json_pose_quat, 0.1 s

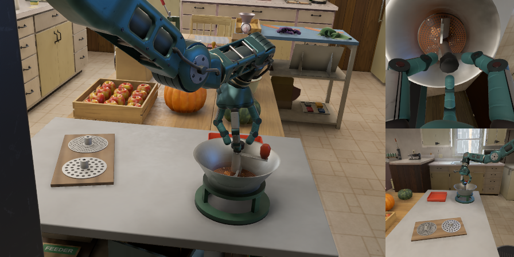R 589 -171 987, -7 -18 -98, -33 -92 19, 45, tips 0 -31 153, 27 16 153, -27 15 153. Base. Camera -359 -354 1430, 87 28 -40, 33 -94 5
{"arm": {"position": [0.589, -0.171, 0.987], "rotation": [0.093, 0.981, -0.171, -0.018], "gripper": 0.045, "thumb": [0.000, -0.031, 0.153], "index": [0.027, 0.016, 0.153], "middle": [-0.027, 0.015, 0.153]}, "base": [0.000, 0.000, 0.000]}

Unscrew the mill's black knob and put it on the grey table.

{"arm": {"rotation": [0.085, 0.895, -0.436, -0.044], "index": [0.026, 0.015, 0.153], "middle": [-0.026, 0.015, 0.153]}}
